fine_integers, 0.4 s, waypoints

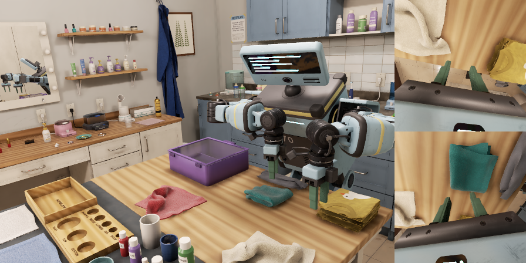R 418 112 134, 0 0 -100, -91 -40 0, 45. L 526 353 148, 1 0 -100, -100 1 -1, 44. Base. Camera 1304 771 619, -61 -75 -27, -76 64 -7
41806,11212,13372,26318,-17135,-80,4453,52624,35299,14757,-22097,22228,-104,4449,0,0,0

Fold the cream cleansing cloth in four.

42644,11095,13742,23611,-20714,-88,4453,52611,35287,14784,-22086,22223,-136,4449,0,0,0
